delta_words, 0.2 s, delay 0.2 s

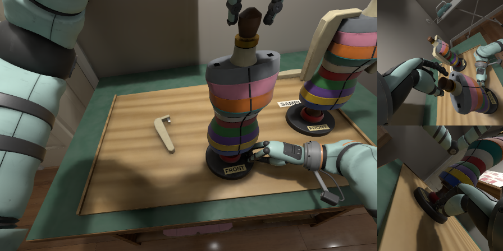R 122 411 229, -61 75 24, -71 -66 26, 0, tips 10 42 102, 18 40 105, 2 45 107. L 70 80 246, 2 100 1, -84 2 -54, 8, tips -4 -25 104, 28 -54 106, 5 -37 59. Base. Head 18 31. Camera 443, -8 75 65, 100 10 0

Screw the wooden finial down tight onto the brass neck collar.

R left 2 down 13 away 1 tipnear 1 tipright 1t503499501i499494498m501492497 L down 1 away 2 tipaway 0 open 9t518505500i484495500m500500499 B500500500 E499500
